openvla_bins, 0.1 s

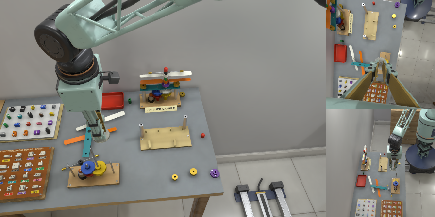R -188 65 778, 0 62 78, 9 78 -62, 13. Base. Camera 879, 1 -63 -78

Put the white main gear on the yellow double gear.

122 133 124 128 128 128 0 128 128 128
